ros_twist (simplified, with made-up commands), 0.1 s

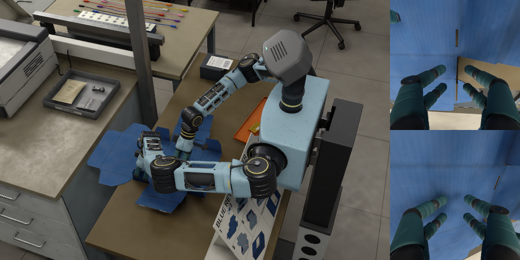R 469 -47 27, 13 38 -92, -13 92 36, 27, tips 19 -20 130, 19 23 131, -19 23 131, -19 -23 131. L 567 70 63, 24 -2 -97, -7 100 -3, 30, tips 19 24 131, 19 -23 131, -19 -23 131, -19 23 131. Base. Camera -106 1017 1491, 29 -62 -72, -92 -39 -4

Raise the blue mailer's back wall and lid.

right_twist: {linear: {x: 0.000, y: 0.000, z: 0.000}, angular: {x: 0.00, y: 0.00, z: 0.00}}
right_gripper: {position: 0.033}
right_thumb: {thumb_x: 0.000, thumb_y: 0.000, thumb_z: 0.000}
right_index: {index_x: 0.000, index_y: 0.000, index_z: 0.000}
right_middle: {middle_x: 0.000, middle_y: 0.000, middle_z: 0.000}
right_ring: {ring_x: 0.000, ring_y: 0.000, ring_z: 0.000}
left_twist: {linear: {x: 0.000, y: 0.000, z: 0.000}, angular: {x: 0.00, y: 0.00, z: 0.00}}
left_gripper: {position: 0.031}
left_thumb: {thumb_x: 0.000, thumb_y: 0.000, thumb_z: 0.000}
left_index: {index_x: 0.000, index_y: 0.000, index_z: 0.000}
left_middle: {middle_x: 0.000, middle_y: 0.000, middle_z: 0.000}
left_ring: {ring_x: 0.000, ring_y: 0.000, ring_z: 0.000}
cmd_vel: {linear: {x: 0.000, y: 0.000}, angular: {z: 0.00}}
